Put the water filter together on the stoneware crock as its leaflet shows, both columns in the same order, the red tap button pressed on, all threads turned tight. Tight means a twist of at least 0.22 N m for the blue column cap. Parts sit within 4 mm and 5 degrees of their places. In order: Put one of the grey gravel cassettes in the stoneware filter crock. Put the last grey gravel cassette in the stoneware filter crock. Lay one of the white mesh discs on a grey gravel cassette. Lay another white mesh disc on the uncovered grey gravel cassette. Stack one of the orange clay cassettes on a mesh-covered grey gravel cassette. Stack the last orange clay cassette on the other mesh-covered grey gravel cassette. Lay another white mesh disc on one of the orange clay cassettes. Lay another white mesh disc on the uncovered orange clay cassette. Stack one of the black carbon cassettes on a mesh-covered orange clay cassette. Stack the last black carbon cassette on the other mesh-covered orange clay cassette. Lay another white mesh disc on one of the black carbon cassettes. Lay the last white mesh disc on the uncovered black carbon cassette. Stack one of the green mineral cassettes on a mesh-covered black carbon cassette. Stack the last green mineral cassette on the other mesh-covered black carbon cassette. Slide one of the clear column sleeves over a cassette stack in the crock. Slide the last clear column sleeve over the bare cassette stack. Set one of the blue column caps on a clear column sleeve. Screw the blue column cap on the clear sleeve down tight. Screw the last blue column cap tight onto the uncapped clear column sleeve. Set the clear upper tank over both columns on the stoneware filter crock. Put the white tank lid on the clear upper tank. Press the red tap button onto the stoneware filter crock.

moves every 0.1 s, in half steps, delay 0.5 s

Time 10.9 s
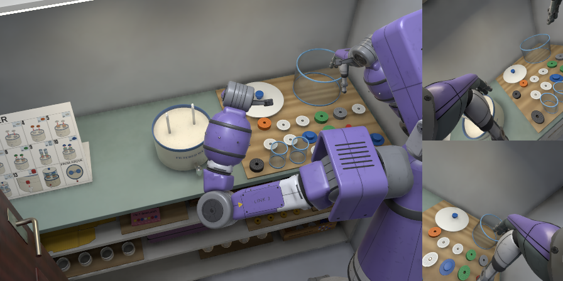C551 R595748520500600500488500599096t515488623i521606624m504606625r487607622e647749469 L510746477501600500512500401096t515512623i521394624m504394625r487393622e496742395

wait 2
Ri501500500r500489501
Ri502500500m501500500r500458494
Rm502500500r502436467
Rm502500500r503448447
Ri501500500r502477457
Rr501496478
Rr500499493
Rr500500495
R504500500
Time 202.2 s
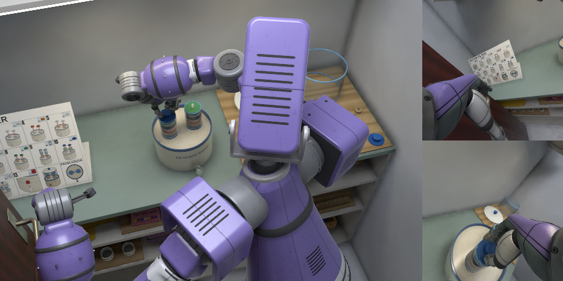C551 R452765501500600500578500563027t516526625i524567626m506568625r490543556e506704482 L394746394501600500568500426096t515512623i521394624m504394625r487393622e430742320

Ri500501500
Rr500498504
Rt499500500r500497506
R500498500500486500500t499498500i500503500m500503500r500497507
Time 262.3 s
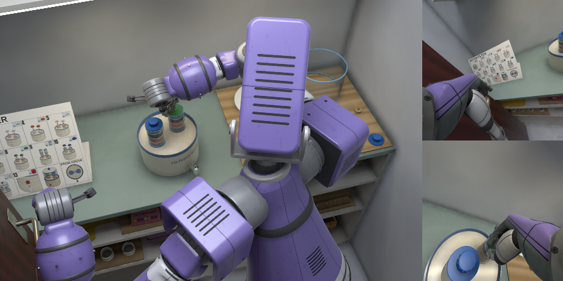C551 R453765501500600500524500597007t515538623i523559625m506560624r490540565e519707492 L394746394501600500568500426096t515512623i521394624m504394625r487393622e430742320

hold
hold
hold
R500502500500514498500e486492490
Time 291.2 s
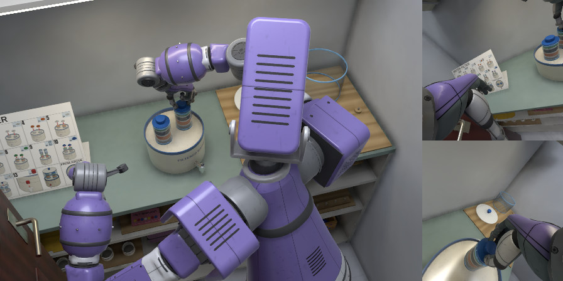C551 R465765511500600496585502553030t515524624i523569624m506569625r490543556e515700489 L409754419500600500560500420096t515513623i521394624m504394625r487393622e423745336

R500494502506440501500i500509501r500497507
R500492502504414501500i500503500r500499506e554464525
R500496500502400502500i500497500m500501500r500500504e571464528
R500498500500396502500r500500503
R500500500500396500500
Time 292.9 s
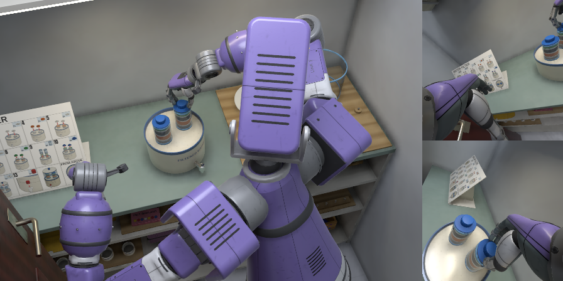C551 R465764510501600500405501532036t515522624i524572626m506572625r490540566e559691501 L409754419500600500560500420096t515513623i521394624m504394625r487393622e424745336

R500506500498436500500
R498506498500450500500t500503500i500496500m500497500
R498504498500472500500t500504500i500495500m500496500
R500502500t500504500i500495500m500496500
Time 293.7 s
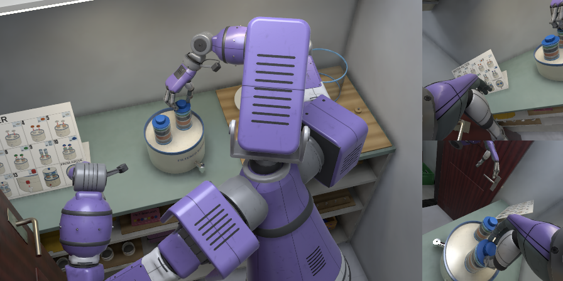C551 R465765511500600500415500447030t515524624i524569626m506569625r490540566e552709502 L408754419500600500560500420096t515513623i521394624m504394625r487393622e423745336

Rr500500497
R500500500500506500500i499494499m500495499r500500497
R498500500500526500500r500500497
R498500500502546500500r500500497
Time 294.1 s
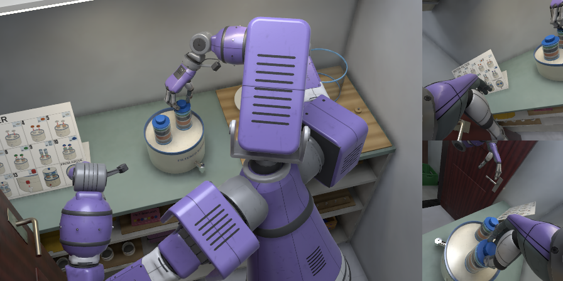C551 R465765511500600500415500447027t515524625i524566626m506567625r490540565e552709502 L409754419500600500560500420096t515513623i521394624m504394625r487393622e423745336

R500500500502562500500t501511498r500500497e538466501
R500500502500570500500
R500500502500574502500r500501497
R500500500500572502500e514462498
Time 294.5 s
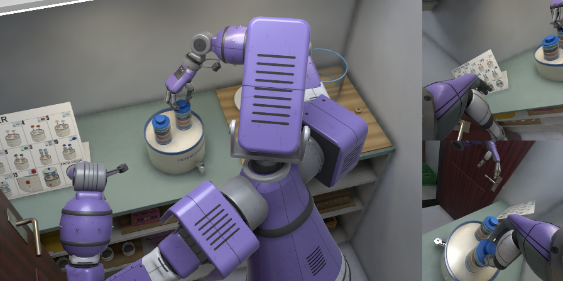C551 R465765511501600500411501454025t515526624i524566625m506566625r490540562e554709502 L409754419500600500560500420096t515513623i521394624m504394625r487393622e423745336

R500500500498572500500e495458497
R500500500498576500500r500501499
R500500500500580500500
R500500502502588500500
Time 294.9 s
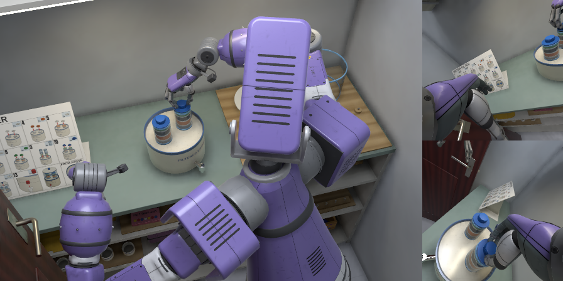C551 R465765511501600500400501502025t515526624i524566626m506566625r490541558e560702502 L409754419500600500560500420096t515513623i521394624m504394625r487393622e424745336

R500500502502596500500t502510498m500495498r500501499e443492496
R500500500500604500500
R500500502500606500500e413496486
R500500502502608500500
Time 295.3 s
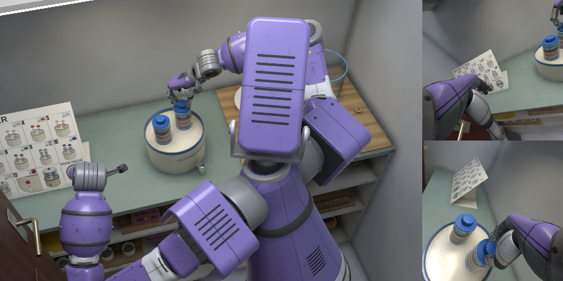C551 R465765511501600499416501555025t514526624i524566626m506567625r490542556e558696502 L408754419500600500560500420096t515513623i521394624m504394625r487393622e423745336

R500500500502604500500
R500500500502604500500e413514470
R500500500500604498500
R500500500500600498500e424516464
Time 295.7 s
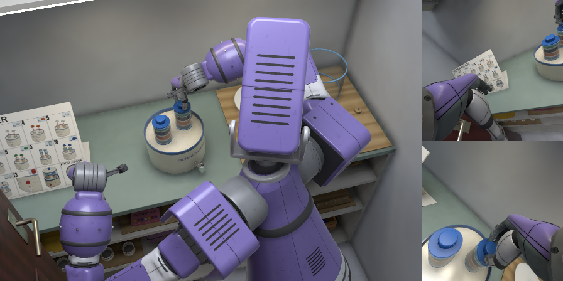C551 R465765511500600499476501597025t515526624i524566626m506566625r490543555e543695500 L408754419500600500560500420096t515513623i521394624m504394625r487393622e423745336

R502500500502582498500e439500466
R502498500502558500500t502508498i500496499m500496499e456490472
R500498500500530500500t501503500i500499500m500499500
Rt500499500i500501500m500501500
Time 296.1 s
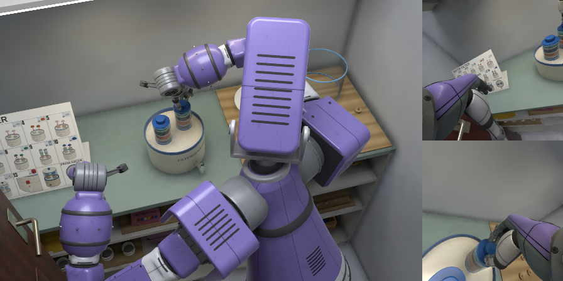C551 R465765511499600499553501585025t515526624i524565626m506566625r490543555e524698494 L408754419500600500560500420096t515513623i521394624m504394625r487393622e423745336

Rt500499500i499501500
Rt500498500i499502500m500502500
Rt500498500i500502500m500502500
Rt500497500i500503500m500503500
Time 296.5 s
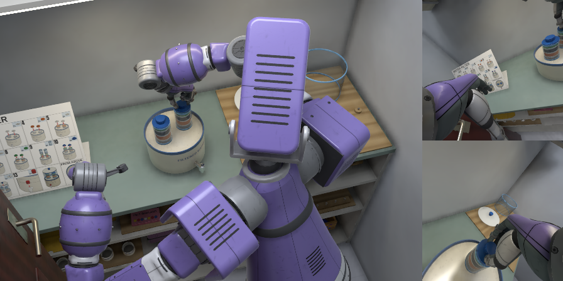C551 R465765511499600500585501553026t515526624i524566626m507567626r490543555e515698488 L408753419500600500560500420096t515513623i521394624m504394625r487393622e424745336

Rt500499500i500503500r500500501
Rr500499505
Rr500499506
R500500500500496500500t501499500i500502500m500502500r500499505
R500498500500480500500t501498500i500503500m500503500r500499505
R500496500500458500500r500499504
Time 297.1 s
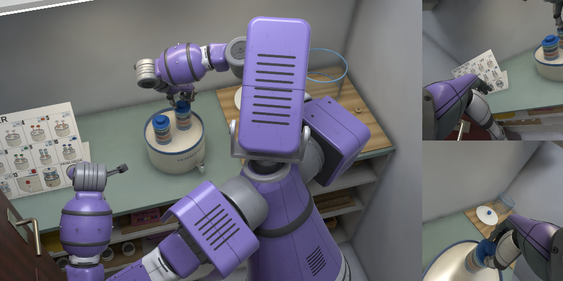C551 R465765511500600500585500553033t514522625i524570626m507570625r490543555e515698488 L409754419500600500560500420096t515513623i521394624m504394625r487393622e424745336

R502496500500428500500r500499504e548468524
R502496500500406500500t500499500
R500496500500398500500e575468530
R500498500500396502500
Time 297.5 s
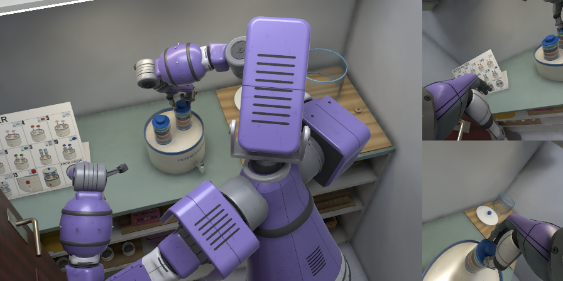C551 R465765511500600500583501556035t515522625i523572626m507572625r490542562e516698489 L409754419500600500560500420096t515513623i521394624m504394625r487393622e424745336

R500500500498396500500e587484526
R500502500498396500500
R500500500498398502500e590500520
R502502500498400502500
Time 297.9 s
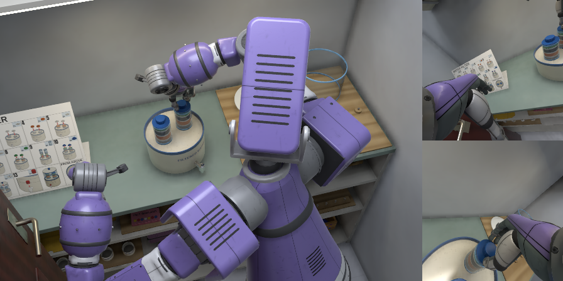C551 R465764511500600500539500592039t515520625i523574626m507574625r490540566e528691495 L409754419500600500560500420096t515513623i521394624m504394625r487393622e423745336

R500498502500406502500e570506508
R500498502500412502500
R500500502498420500500t500503499i500497499m500499499
R501502504498428500500t500507499i500495499m500496499r500500498
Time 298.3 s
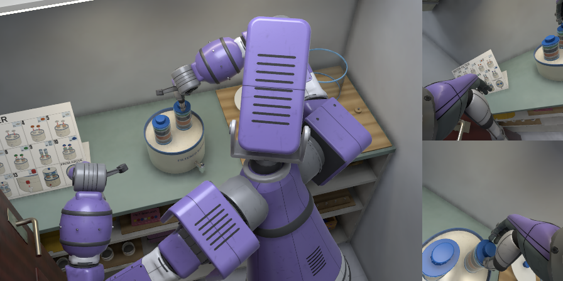C551 R465764511501600500462501592039t515520625i523574626m507574625r490540566e547689500 L409754419500600500560500420096t515513623i521394624m504394625r487393622e424745336

R497500505498434502500t500502500i500498500m500499500r500499500
R497500505498434500500t500504500i500498500m500498500r500500499e507558509
R498502502500428500500t500498500i500501500r500500501e499580508
R500504502500422500500t500499500e484584504
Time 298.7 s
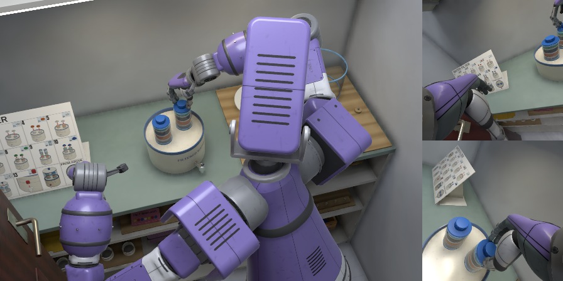C551 R465764510501600500411501546039t515520625i523574626m507574625r490540566e558691501 L409754419500600500560500420096t515513623i521394624m504394625r487393622e424745336

R500502502500430502500t500498500
R502508500498440500500
R500502500500460500500t500504500i500496500m500496500
R500504498500482500500
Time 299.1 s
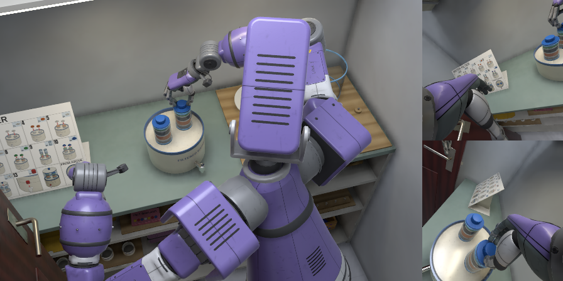C551 R465764511501600500400501497032t515524624i523570625m507572625r490540565e559702502 L409754419500600500560500420096t515513623i521394624m504394625r487393622e423745336

Ri500496500m500496500
Rt500499500m500499500
Rt500504500r500500499
Rt501509498i500497499m500497499r500500497
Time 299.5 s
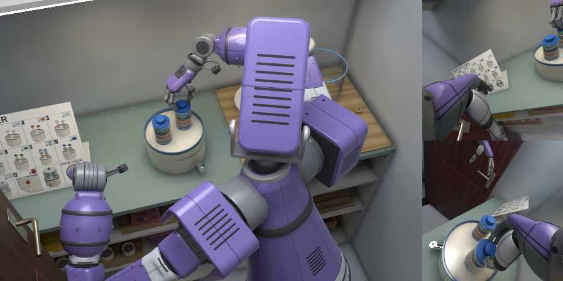C551 R465764511500600500413500450034t515522624i523571625m507571625r490540566e553710502 L409754419500600500560500420096t515513623i521394624m504394625r487393622e423745336

Rt501512498i500496499m500496499
Rt501511497r500500497
R498500500500514500500t501511497i499495499m499494498r500500497
R498500500500534500500t500509498i499496499m499495499
R498498500502554500500t500507499i499497500m500496499r500500497
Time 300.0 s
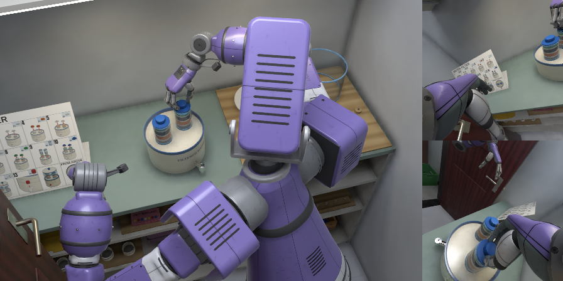C551 R465765511500600500415500447028t515524624i523567625m507568625r490540565e552710502 L409754419500600500560500420096t515513623i521394624m504394625r487393622e423745336

R500498500502568500500r500500497e538466501
R500500500500572500500t501509498
R500500500498574502500t502510498i500496499r500501498
R500500500498574502500t502511497i499495498m499495498r500501498e506462499
